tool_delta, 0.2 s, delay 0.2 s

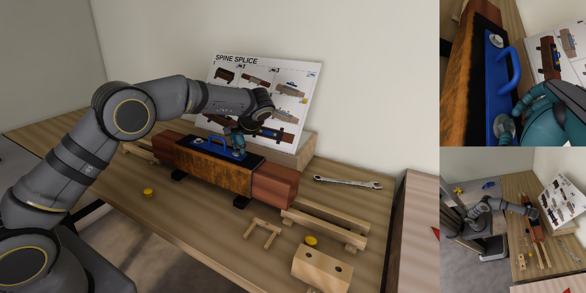R 48 394 672, 1 100 -1, -29 1 96, 13, tips 13 21 90, 14 57 92, 5 37 58. Base. Camera 1348, -1 48 88, 100 2 0

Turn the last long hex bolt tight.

R500500502499501463499t501500500i500500500m500500504 B500500500
